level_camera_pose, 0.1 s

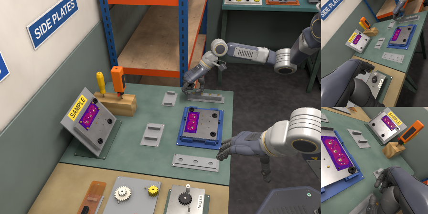R 101 820 1091, -5 100 -4, -96 -6 -29, 11, tips 17 28 106, 18 64 108, 6 43 74, -10 41 66, -21 39 59. L 187 611 502, 0 100 0, 67 0 -74, 96, tips 15 12 123, 21 -106 124, 4 -106 125, -13 -107 122, -28 -104 102. Base. Camera 864, -3 63 78, 100 6 0
R525705523495600496404494471011t500500500i500500500m500500500r500500500l500500500 L547653375500600500567500426096t500500500i500500500m500500500r500500500l500500500 B500500500

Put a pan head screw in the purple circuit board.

R526706529495600497407494463009t500501500i500499500m500501500l500500501 L547653376
